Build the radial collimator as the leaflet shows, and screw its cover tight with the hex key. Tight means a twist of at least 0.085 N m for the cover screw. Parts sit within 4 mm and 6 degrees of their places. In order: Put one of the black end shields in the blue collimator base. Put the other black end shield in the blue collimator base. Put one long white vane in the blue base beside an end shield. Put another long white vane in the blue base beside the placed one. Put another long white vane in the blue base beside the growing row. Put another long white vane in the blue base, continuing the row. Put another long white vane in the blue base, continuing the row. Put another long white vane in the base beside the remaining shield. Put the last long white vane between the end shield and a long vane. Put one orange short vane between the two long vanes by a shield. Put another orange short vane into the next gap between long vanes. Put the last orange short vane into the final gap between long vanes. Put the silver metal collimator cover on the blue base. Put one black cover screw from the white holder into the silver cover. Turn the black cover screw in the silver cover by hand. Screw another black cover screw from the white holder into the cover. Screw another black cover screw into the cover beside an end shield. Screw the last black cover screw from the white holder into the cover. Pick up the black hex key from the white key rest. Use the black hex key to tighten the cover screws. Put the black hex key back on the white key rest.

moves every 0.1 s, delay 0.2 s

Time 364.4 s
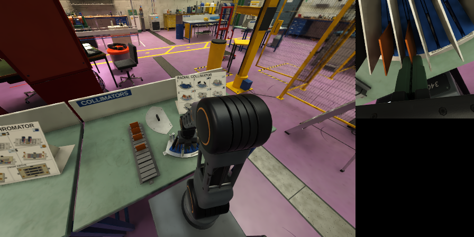C545 R516649347500600499600500507001e526537290

R500501500
R500500500
hold
hold
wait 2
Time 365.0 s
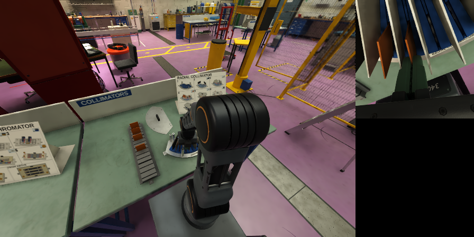C545 R516650347500600499600500507001e526538291

hold
R500500500500500500510
R500500500500500500507
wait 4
R500494500
R500483500
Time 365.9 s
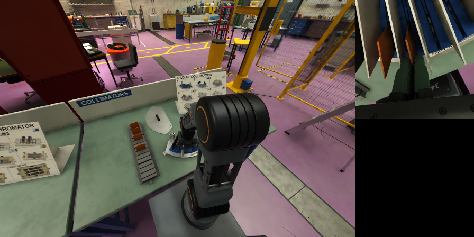C545 R516650347500600499600500507005e526538291

R494477500500502500511
R484478500500508500500
R468485501500515500500
R452494501500522501500
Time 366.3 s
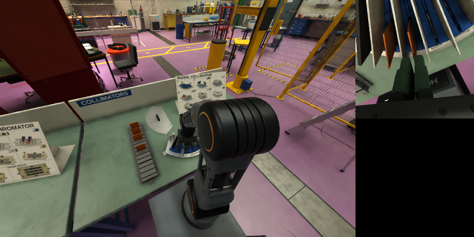C545 R514643347500600499600500505005e526537284

R443500500500527501500
R440501500500529501500
R439500499500529501500
R439500500500529501500
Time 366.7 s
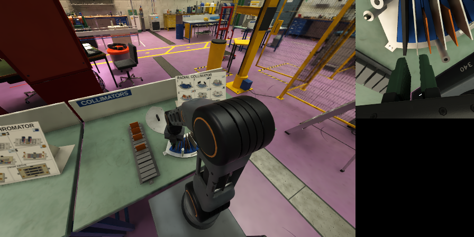C545 R493640346500600500596500471016e522537289

R439501500500529501500
R439501500500530501500
R441501500500529501500
R443502500500528501500
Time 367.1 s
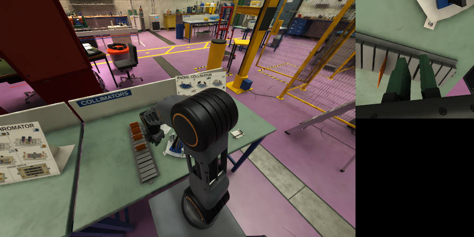C545 R467640346501600500574499433016e511541297

R454507500500522501500
R473514500500513501500
R488514500500506501500
hold
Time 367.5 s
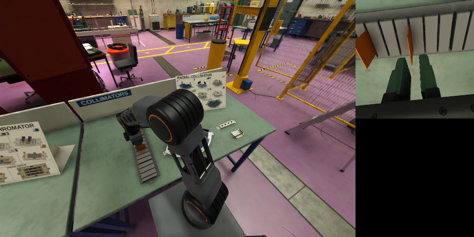C545 R445642346501600500546500411016e500546302

R499502500
hold
hold
R500507500
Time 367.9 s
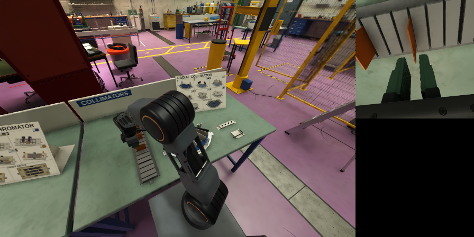C545 R443644346500600500543500410016e498546303

R501514500
R500516500
R500513500500500500484
R500508500
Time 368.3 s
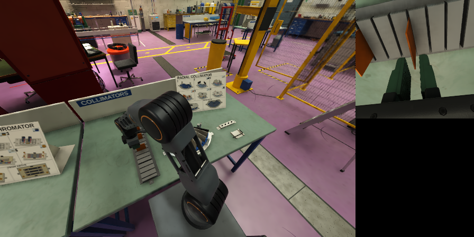C545 R444649346500600500543500410016e496548304

hold
R500500500
hold
hold
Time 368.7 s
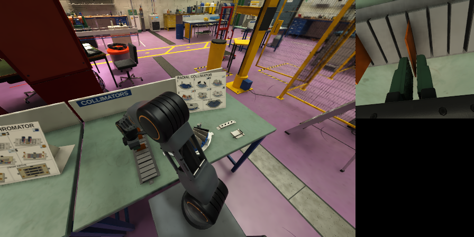C545 R443651346500600500543500410001e495549305

R500498500
R500487500
R500473500
R500460500
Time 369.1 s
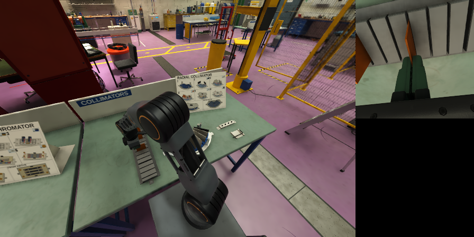C545 R444649346500600500543500410001e496548304

R502454501500499500500
R514459501499493500500
R529470501499486499500
R543483501500479499500
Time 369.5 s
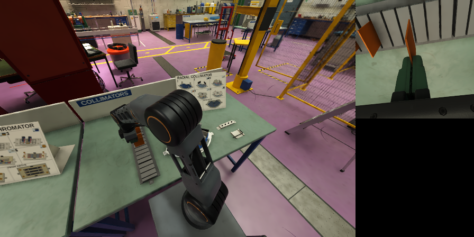C545 R446631346500600500547500412001e504543298

R552492501500474500500
R556497501500471500500
R557497501500471499500
R556497501500471499500
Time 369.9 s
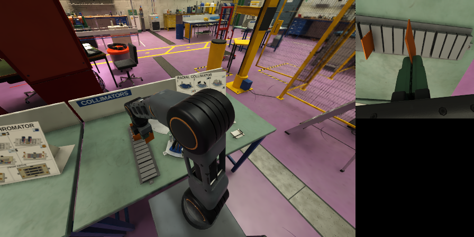C545 R467626347499600499575500434001e517538290

R556497501500471499500
R557497502500471499500
R557497502500472499500
R557497501500472499500
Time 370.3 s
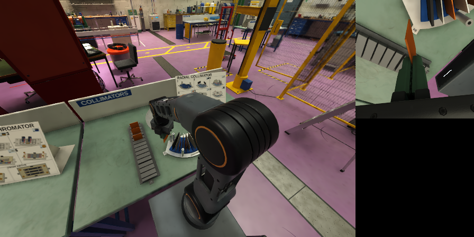C545 R491625347499600499596501472001e527537281

R557498501501471499500
R555499501501471499500
R551502501500473498500
R536514501500482498500
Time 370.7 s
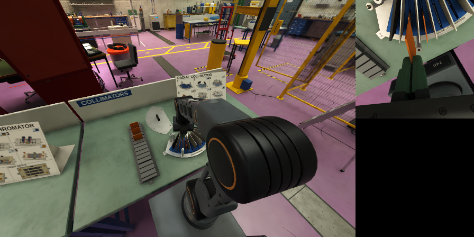C545 R515624348499600500599501514001e529537273

R519527501500491499500
R507535501
R502536500
R500532500
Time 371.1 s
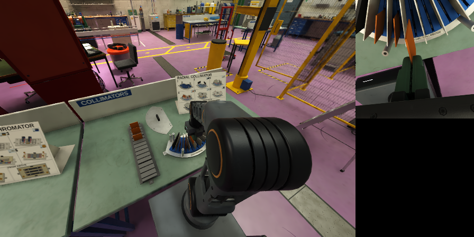C545 R525633348499600500595501532001e528537278

R500525500
R500514499
hold
R500500500
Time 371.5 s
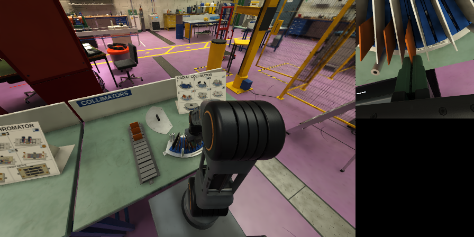C545 R525644348500600500595500532001e528537286

hold
hold
R500502500499500500500
R500504500
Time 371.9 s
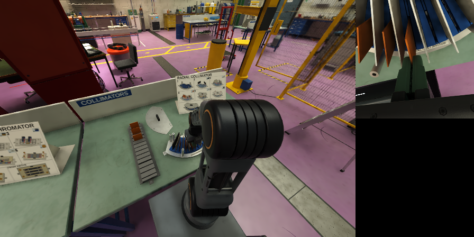C545 R525644348500600500595500532001e528537286

R500505501
R500505500
R500506500
R500506500
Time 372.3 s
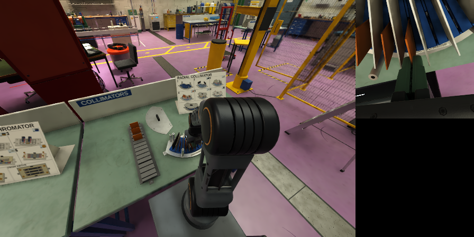C545 R525646348500600499595500532001e527537288

R500505500
R500505500
R500505500
R500505500
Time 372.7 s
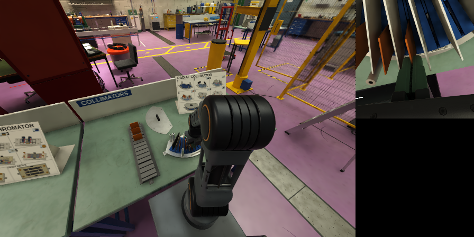C545 R525649349500600499595500532001e527538291

hold
R500501500
R500500500
hold
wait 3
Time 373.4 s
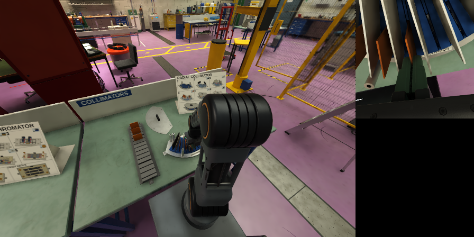C545 R525650348500600499595500532001e527538292

hold
R500500500500500500510
R500500500500500500507
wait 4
R500494500
R500483500
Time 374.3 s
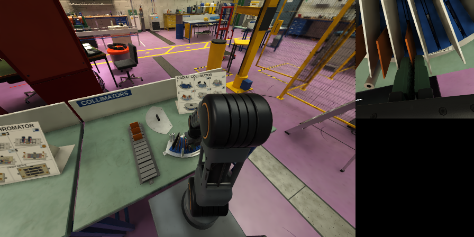C545 R525650348500600499595500532005e527538292

R495477502500497500511
R485478504500491500500
R470485509500482500500
R455493512500473500500
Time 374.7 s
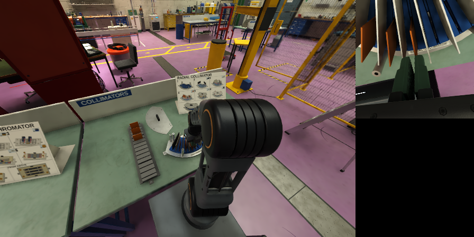C545 R522642349500600500593500537005e527537285

R446499515499468500500
R442501515499466500500
R441501515500465501500
R441501515500465501500
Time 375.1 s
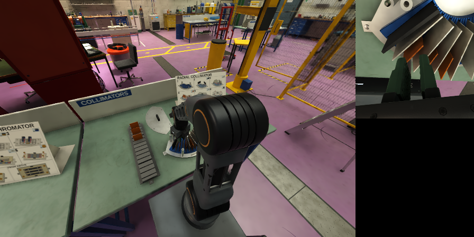C545 R501640355501600499567500574016e523538292

R442501516500465501500
R442501516501465501500
R441501515501465501500
R441501515500465501500
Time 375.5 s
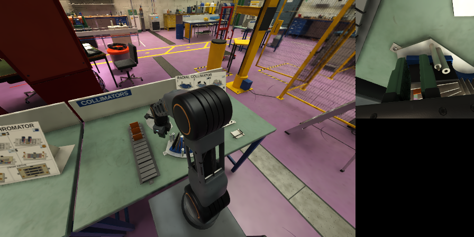C545 R475640361501600500521500598016e513542303

R443501516500465500500
R445502515500466500500
R457506512500474501500
R475514507500485501500
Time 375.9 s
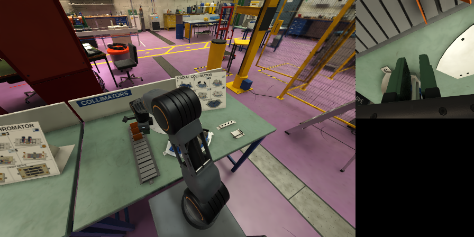C545 R451640367501600500470501595016e499550312

R489514504501494501500
R496507502501498501500
hold
R501500500
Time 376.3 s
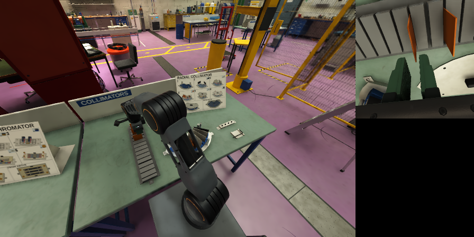C545 R443644369500600500457500590016e494554315

hold
R500504500
R499511500
R499515500499500500500
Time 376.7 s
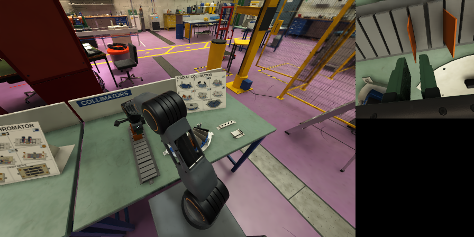C545 R444645369500600500457500590016e494554315

R500515500
R500511501500500500484
R500505500
hold
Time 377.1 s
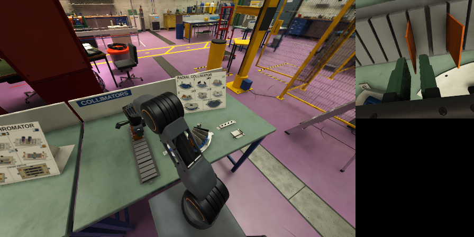C545 R443651369500600500457500590016e492556317

hold
hold
hold
hold
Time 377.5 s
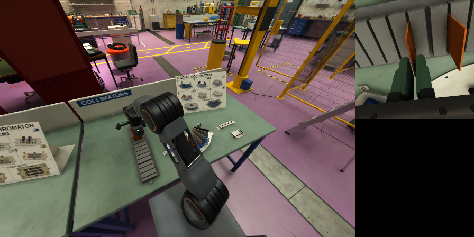C545 R443651369500600500457500590002e492556317

hold
R500492500
R500479500
R500465500
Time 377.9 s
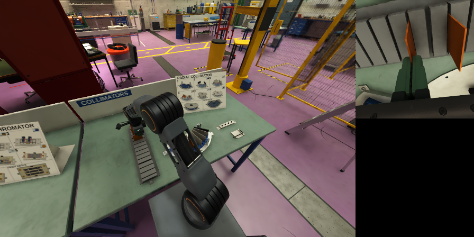C545 R443650369500600500457500590001e493556317

R500454501
R510454499500505500500
R527465495500513500500
R544479492500520500500
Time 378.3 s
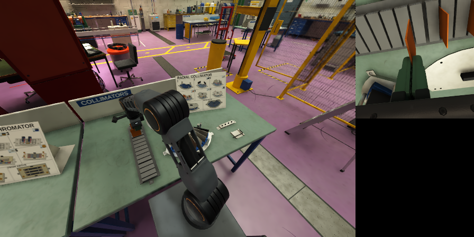C545 R445633369500600500459500591001e498550311

R554490490499524500500
R559495489499527500500
R561497488500528500500
R561497488500528499500
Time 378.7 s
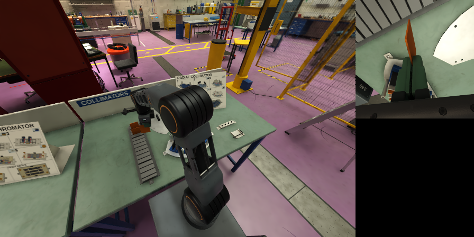C545 R466626365499600500493500600001e512542302

R561497488500528499500
R561497489500528499500
R561497489499527499500
R561497488499528499500
